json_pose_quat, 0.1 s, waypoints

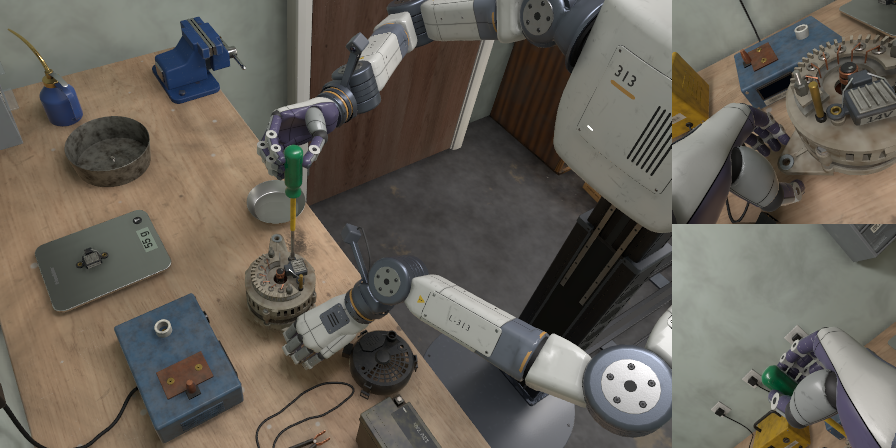R 550 -222 359, 48 88 -2, 87 -48 9, 19, tips 16 33 123, 21 68 125, 4 67 124, -13 65 123, -28 64 109. L 578 -115 52, 0 -28 -96, -100 1 0, 44, tips 15 -17 124, 21 -76 125, 4 -76 125, -12 -76 122, -28 -79 109. Base. Camera 833 280 914, -38 -52 -77, -85 53 6
{"right": {"position": [0.550, -0.222, 0.359], "rotation": [0.328, -0.599, -0.392, -0.617], "gripper": 0.019, "thumb": [0.016, 0.033, 0.123], "index": [0.021, 0.068, 0.125], "middle": [0.004, 0.067, 0.124], "ring": [-0.013, 0.065, 0.123], "little": [-0.028, 0.064, 0.109]}, "left": {"position": [0.578, -0.115, 0.052], "rotation": [0.100, 0.695, -0.705, 0.099], "gripper": 0.044, "thumb": [0.015, -0.017, 0.124], "index": [0.021, -0.076, 0.125], "middle": [0.004, -0.076, 0.125], "ring": [-0.012, -0.076, 0.122], "little": [-0.028, -0.079, 0.109]}, "base": [0.000, 0.000, 0.000]}

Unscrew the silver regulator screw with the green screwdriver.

{"right": {"position": [0.552, -0.224, 0.359], "rotation": [0.367, -0.572, -0.431, -0.593], "gripper": 0.005, "thumb": [0.016, 0.058, 0.112], "index": [0.021, 0.053, 0.121], "middle": [0.005, 0.057, 0.121], "ring": [-0.013, 0.061, 0.121]}, "left": {"position": [0.579, -0.115, 0.052], "rotation": [0.097, 0.694, -0.707, 0.096], "index": [0.021, -0.076, 0.126], "middle": [0.004, -0.077, 0.125], "ring": [-0.012, -0.077, 0.122], "little": [-0.028, -0.078, 0.109]}}
